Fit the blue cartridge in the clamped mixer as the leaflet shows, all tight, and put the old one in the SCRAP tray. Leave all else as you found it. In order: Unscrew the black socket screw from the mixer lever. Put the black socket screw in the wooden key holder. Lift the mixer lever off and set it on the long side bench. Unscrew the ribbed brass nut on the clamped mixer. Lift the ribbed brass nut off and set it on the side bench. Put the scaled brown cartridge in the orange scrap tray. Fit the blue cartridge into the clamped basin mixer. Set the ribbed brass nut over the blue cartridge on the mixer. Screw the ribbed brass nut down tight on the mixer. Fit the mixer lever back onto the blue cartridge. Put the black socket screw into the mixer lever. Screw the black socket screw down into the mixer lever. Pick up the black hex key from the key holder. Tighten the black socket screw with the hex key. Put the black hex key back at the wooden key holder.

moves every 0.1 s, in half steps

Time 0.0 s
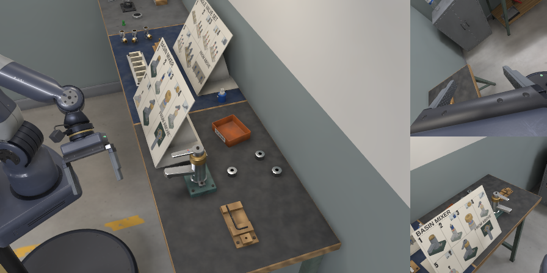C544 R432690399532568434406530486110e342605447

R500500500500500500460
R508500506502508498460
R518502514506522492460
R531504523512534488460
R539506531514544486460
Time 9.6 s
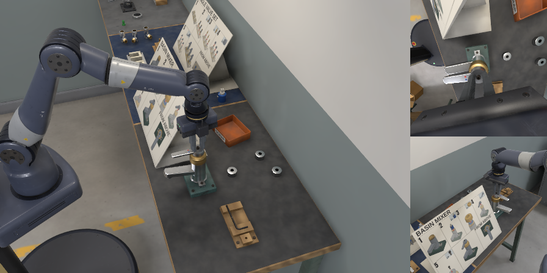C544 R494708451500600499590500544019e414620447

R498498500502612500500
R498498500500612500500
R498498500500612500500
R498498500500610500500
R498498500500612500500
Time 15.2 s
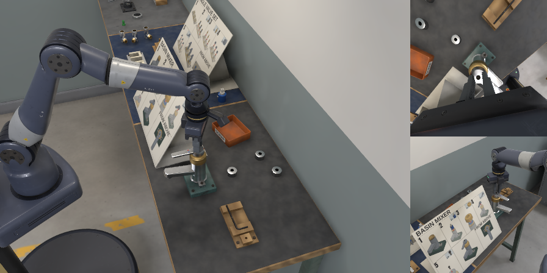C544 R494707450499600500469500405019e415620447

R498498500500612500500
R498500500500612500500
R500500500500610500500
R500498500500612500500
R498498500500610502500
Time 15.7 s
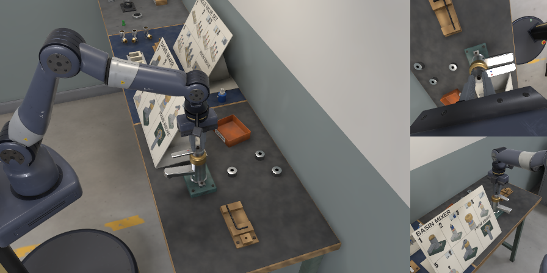C544 R494707451500600501405500469019e414620447

R498498500500612502500
R498498500500610500500
R498500500500612500500
R498500500500610500500
R500498500500610502500
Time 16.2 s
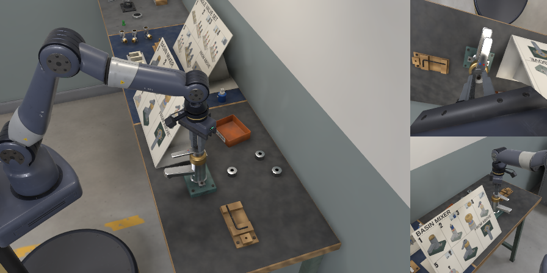C544 R494707451500600500433500574019e414620447

R498498500500610502500
R498500498500610500500
R498498498500610500500
R500498500500612500500
R500498500500614500500
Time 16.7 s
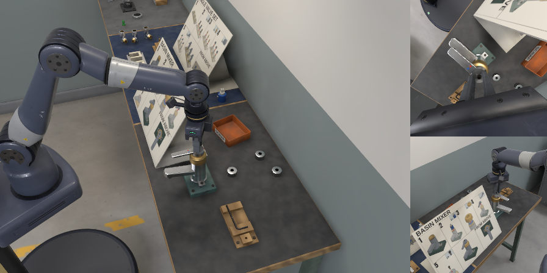C544 R494707450500600500519500598019e414620447

R498500500500610500500
R498498500500610500500
R498498500500610500500
R498498500500612500500
R498500500500610500500
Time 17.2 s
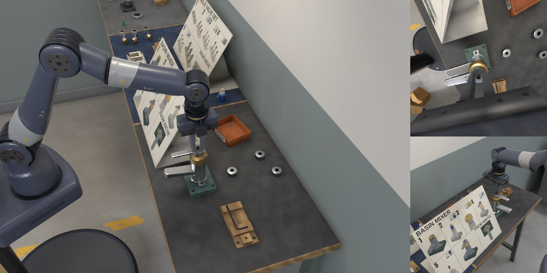C544 R494707450500600500597500523019e414620447

R498500500500612500500
R500500500500612500500
R498498500500612500500
R498498498500610500500
R498498498500610500500
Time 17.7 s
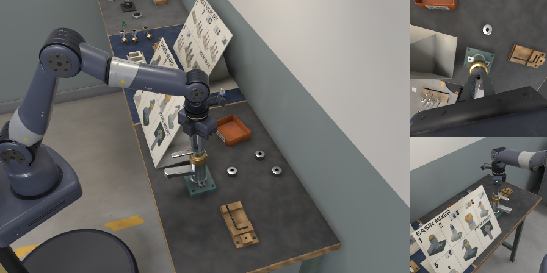C544 R494707450500600500569500427019e414620447

R500500500500602500481
R498500500500566500500
R498498500500526500500
R498498500
hold
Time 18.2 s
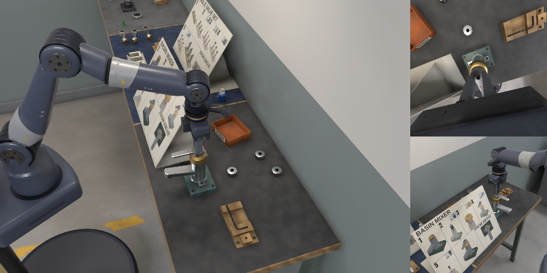C544 R494707450500600500525500403019e415620447

hold
hold
hold
hold
hold
R500498498500454500500
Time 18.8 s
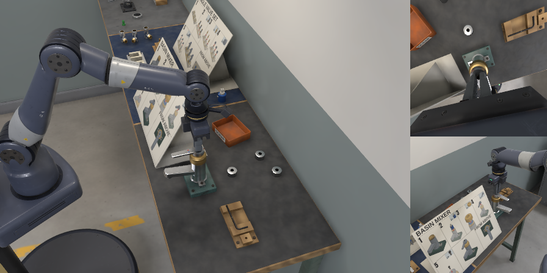C544 R494707451500600500526500403009e415620447

R500498498500408500500
R500498498500390498500
R500498498500388498500
R500498498500388498500
R500498498500388500500
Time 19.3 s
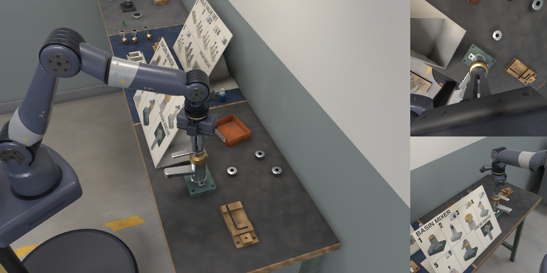C544 R494707451500600500594500465009e414620447

R500498498500388500500
R500498498500388498500
R500498498500386498500
R500498498500388500500
R500498498500388500500
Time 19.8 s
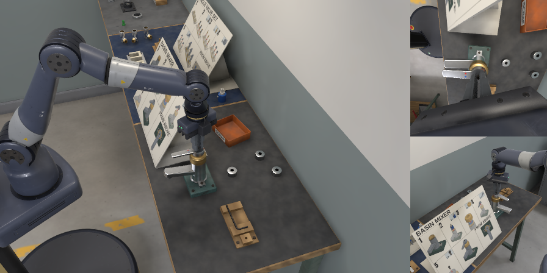C544 R494707451500600500578500563009e414620447

R500498498500388498500
R500498498500386498500
R500500498500388498500
R498498498500386500500
R498498498500386500500
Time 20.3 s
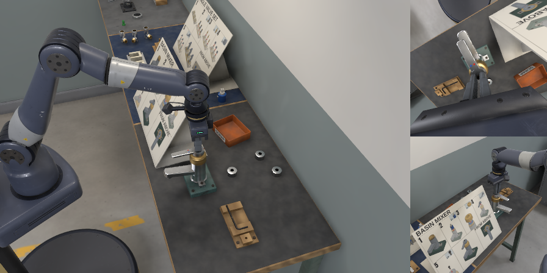C544 R494707451500600501474499596009e414620447

R498498498500388498500
R498498498500390498500
R498498498498388500500
R498500498498388500500
R498498498500388498500
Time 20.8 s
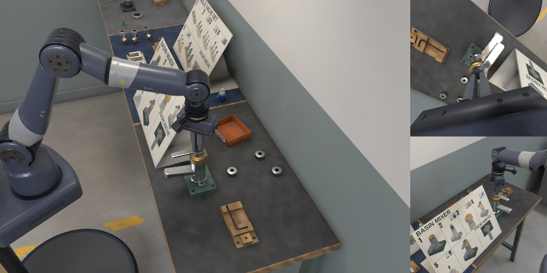C544 R494707451500600501404500526009e414620447

R500498498500388498500
R500498498500390500500
R500498498498390500500
R500498498500388498500
R500500498500390498500
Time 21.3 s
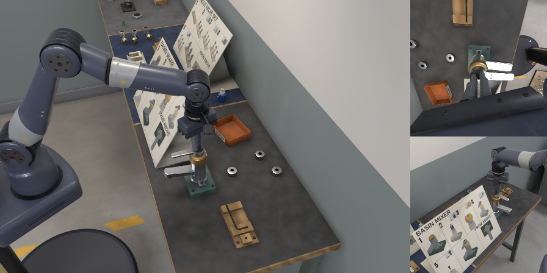C544 R494707451499600500428500430009e415620447

R500500498500388498500
R500500498500396498510
R500500498500436498500
R498498500500476500500
hold
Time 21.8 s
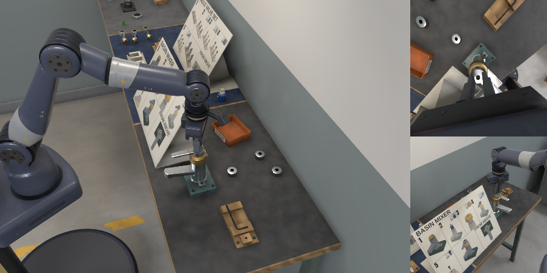C544 R494707450499600500481500402019e415620447

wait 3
R498500500
hold
R498500500
hold
hold
R498498500500546500500
R498498500500592500500
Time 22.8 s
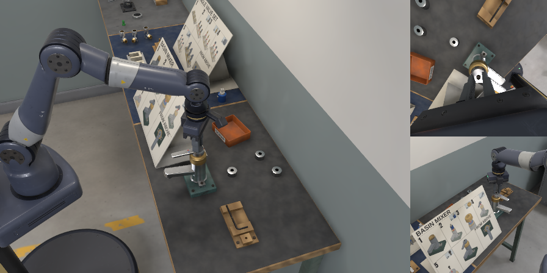C544 R494707451499600500459500409019e415620447

R498500500500610500500
R500500500500612500500
R500498500500612500500
R498498500500612500500
R498498500500612500500
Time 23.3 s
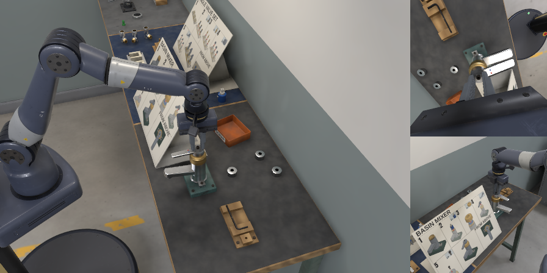C544 R494707451500600500401500489019e414620447

R498498500500610500500
R500498500500614502500
R498500498500610502500
R498500498500612500500
R498498500500610500500
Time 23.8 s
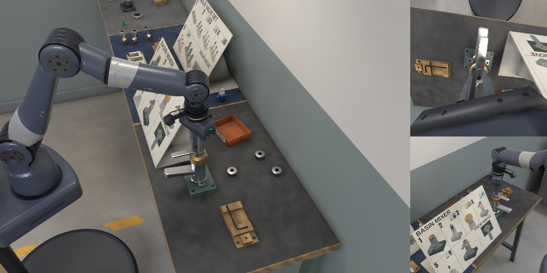C544 R494707451500600500433500574019e414620447

R500498500500610500500
R500500500500612500500
R498500500500612500500
R498498500500610500500
R498498500500610500500
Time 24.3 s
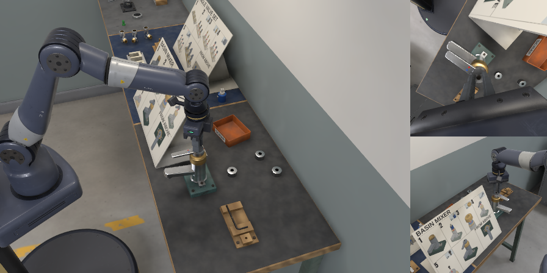C544 R494707451500600500539500592019e414620447

R498498500500612500500
R498500500500612500500
R498498500500612500500
R498498500502610500500
R500498498500612500500
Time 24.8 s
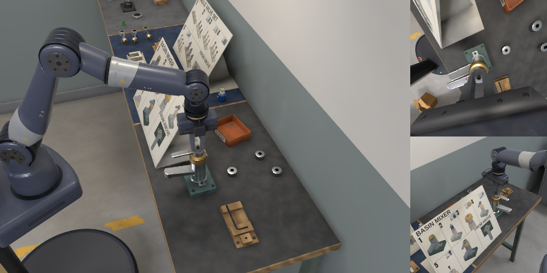C544 R494707451500600500599500512019e414620447

R500500498500610500500
R498500500500610500500
R498500500500614500500
R498498500500610500500
R498498500500612500500
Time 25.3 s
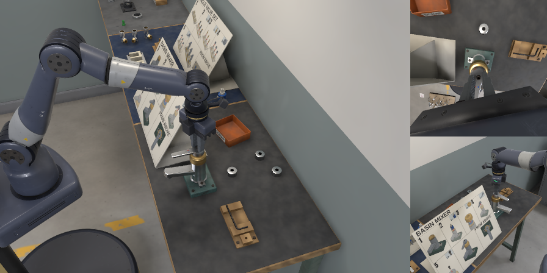C544 R494707451500600500561500420019e414620447

R498498500500602500481
R498500500500566500500
R500500500500526500500
hold
hold
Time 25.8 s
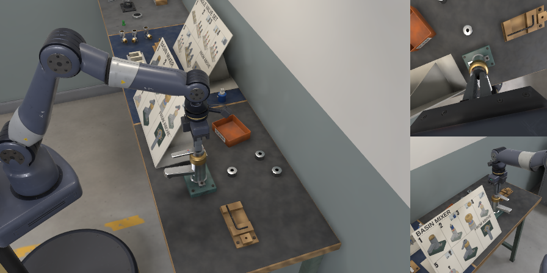C544 R494707451500600500524500403009e415620447

hold
hold
R500498500500456500500
R500498500500414498500
R500498500500400498500
R500498500500400500500
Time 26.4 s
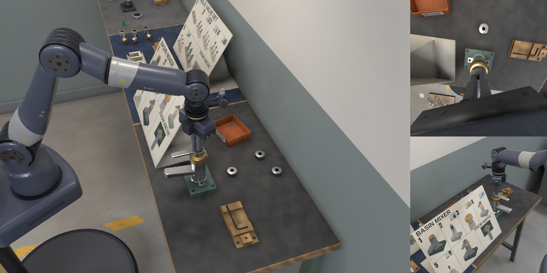C544 R494707451500600500568500426009e414620447

R500498500500396500500
R498498500502398498500
R498498500502398498500
R498498500500398500500
R498498500498396500500
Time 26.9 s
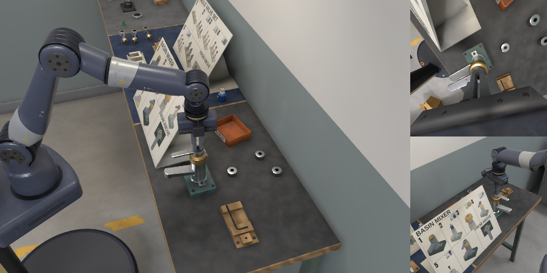C544 R494707451500600500597500523009e414620447

R498498500500396500500
R498498500500398500500
R498498500500398500500
R498498500500396500500
R498498500500398500500
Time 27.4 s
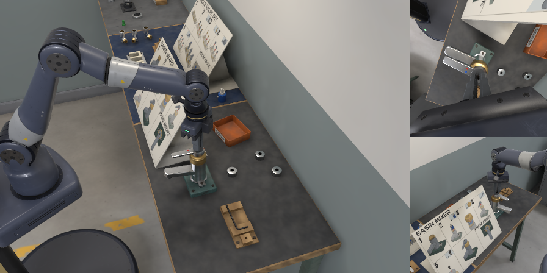C544 R494707451500600500537500593009e414620447

R498498500500396500500
R498498500500398500500
R498498500500398500500
R498498500500398500500
R498498500500396500500
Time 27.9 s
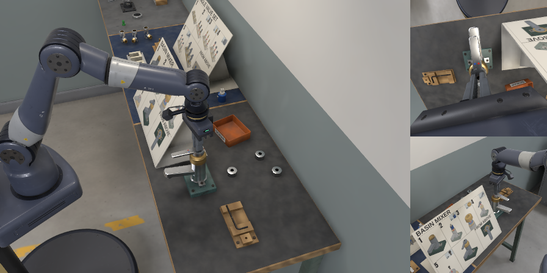C544 R494707451500600500445500583009e414620447

R498498500500396500500
R498498498500400500500
R498498498500406500500
R498500498500440500500
R498500498500476500500
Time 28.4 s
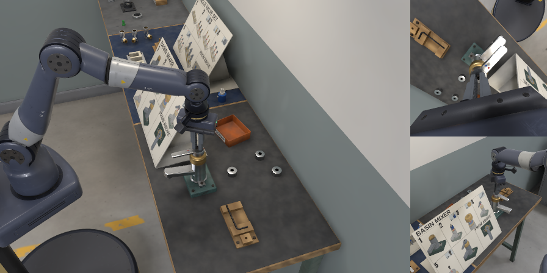C544 R494707451500600500403500524008e414620447

hold
hold
R498498500
R498488500e498488500
R498472500e498472500
R498458500e498460500
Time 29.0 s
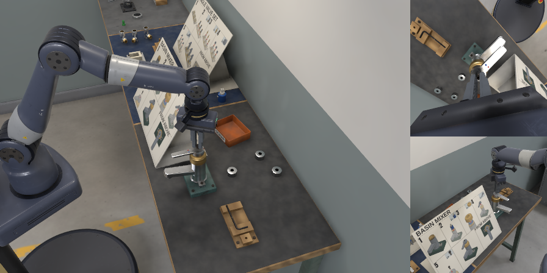C544 R494704451500600500403500523008e414617447

R498456500e498458500
R500458500e500458500
R500472500e502468500
Re500488500
hold
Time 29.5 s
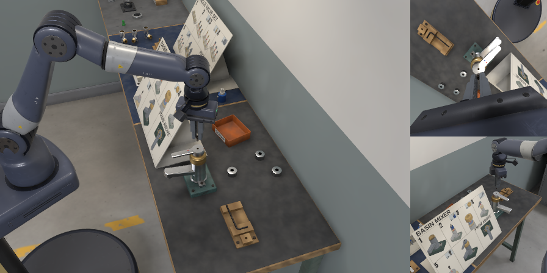C544 R494696451500600500403500523008e415609447

hold
hold
hold
R498498498
R496498496 B501500500
R494498496 B503500500
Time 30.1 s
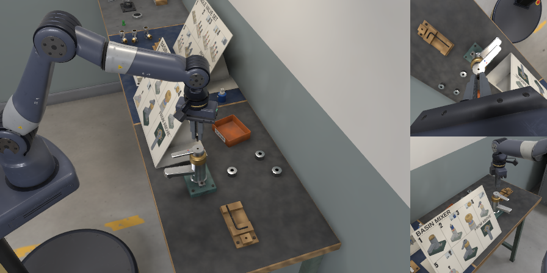C544 R494696450500600500403499523008e414609447

R492498494 B505500500
R490500492 B506500500
R486500490 B508499500
R484498488 B509499500
R484498484 B510499500
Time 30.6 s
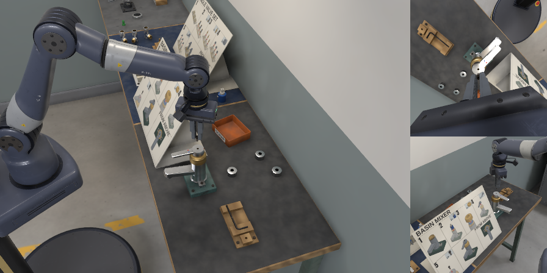C544 R494696451500600500403500523008e415607448

R482500482 B512499500
R480498483 B513499500
R478500483 B514499500
R475498481 B515499500
R475498479 B516499500
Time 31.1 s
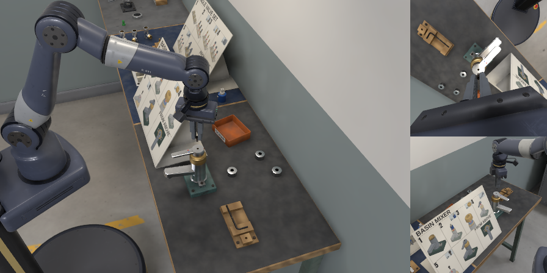C544 R494696450500600500403500523008e416605451

R475500479 B516499500
R475500479 B516499500
R475498479 B516499500
R473498479 B516499500
R473498479 B517499500
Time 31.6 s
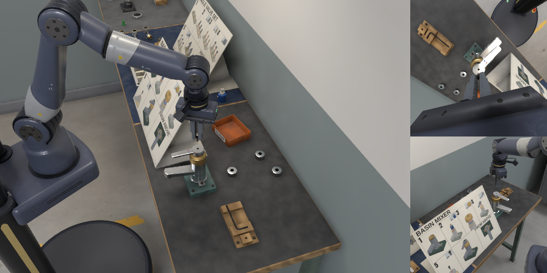C544 R494696450500600500403500523008e417602455

R475500479 B516499500
R477500481 B515499500
R475498479 B515499500
R477498481 B514499500
R480500485 B513500500
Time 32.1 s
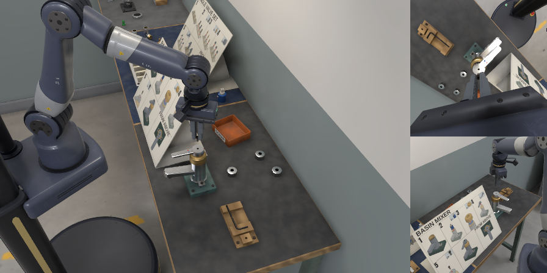C544 R494696450500600500403500523008e419600459

R482498484 B512500500
R484500486 B511499500
R484500486 B510499500
R488500488 B508499500
R490498492 B507500500
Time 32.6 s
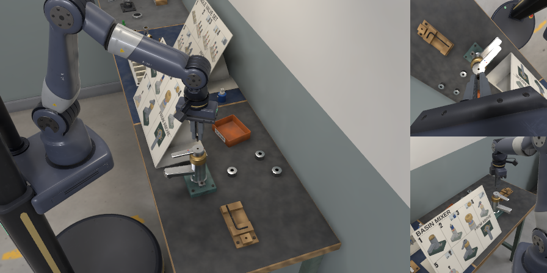C544 R494696451500600500403500523008e420599462

R492498494 B505500500
R494498496 B503500500
hold
R498500498
R498500500
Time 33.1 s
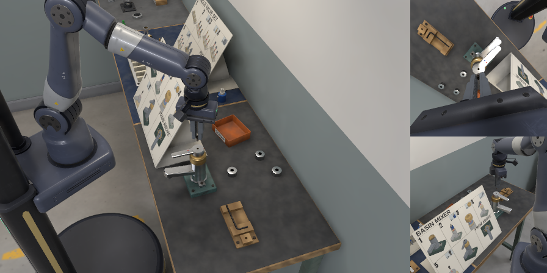C544 R494696451499600500403499523008e420598463

hold
hold
R510512482500518500500
R521524463500540500500
R533536447500556500500
R538540439500566500500
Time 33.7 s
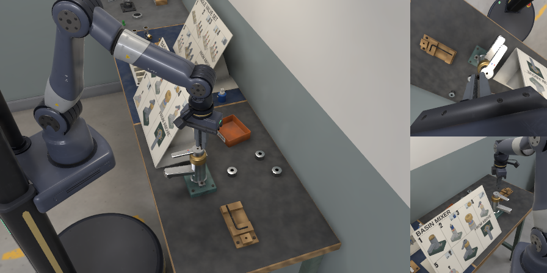C544 R498701444499600500412499547008e426601460

R540544433500570500500
R540546431498574500500
R540544433498572500500
R540544433498574500500
R540544433498572498500
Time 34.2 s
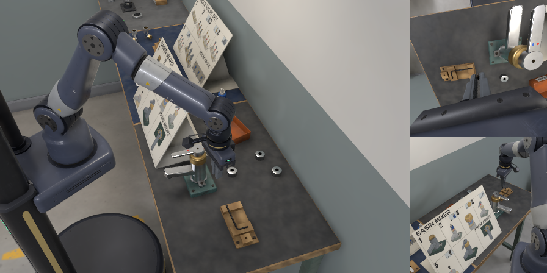C544 R510713426499600500461499592008e441612450

R540544433498572498500
R540544433500572498500
R538544435500572500500
R538544433500572500500
R540544433498572500500
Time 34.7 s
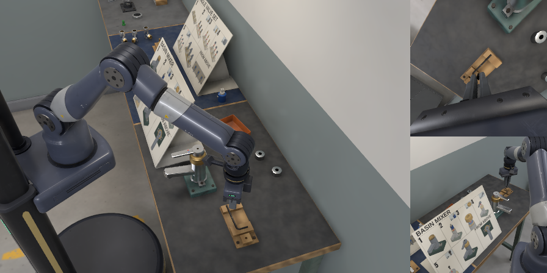C544 R520724409499600501521500598008e453627438

R540544435498572498500
R538542439498568498500
R531534447500558498500
R521524461500544500500
R511512478498524500500
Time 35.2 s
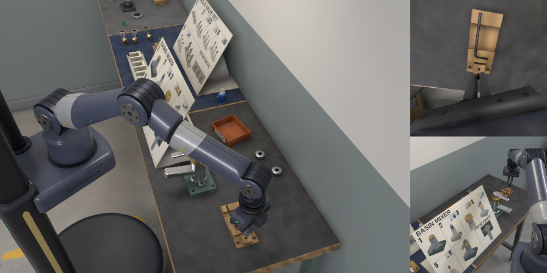C544 R530735393500600501573500568008e461645429

hold
hold
hold
hold
hold
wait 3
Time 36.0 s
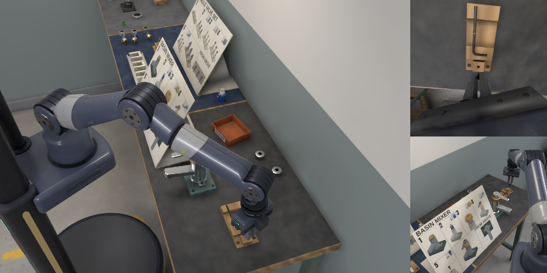C544 R531736391500600500577501564008e461647429

R494510512
R489520522
R490518518500502498500
R496510506
R500510500
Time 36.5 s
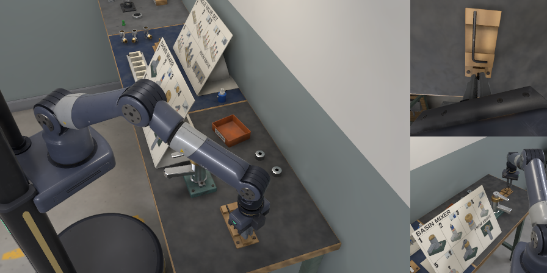C544 R530740394500600500578500563008e461645430

R498514500
R498514500
R498514500
hold
R498502502
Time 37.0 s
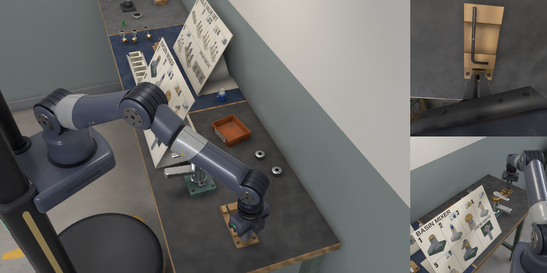C544 R530743394500600500578500563008e462647429

hold
hold
R498502502500500502511
hold
hold
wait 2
